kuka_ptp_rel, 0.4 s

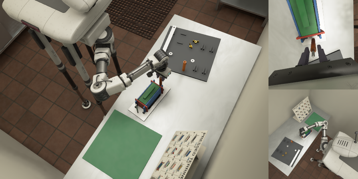R joints 61 102 -78 125 107 -93 -18, 620 20 114, 0 0 -100, -99 12 0, 27. Torso joints 626. Base. Camera 964 -615 1416, -30 33 -89, 85 53 -9

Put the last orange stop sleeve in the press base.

PTP_REL {A1 -4.66, A2 4.49, A3 4.45, A4 -5.76, A5 5.75, A6 -3.01, A7 0.90}
GRIP(30.2)
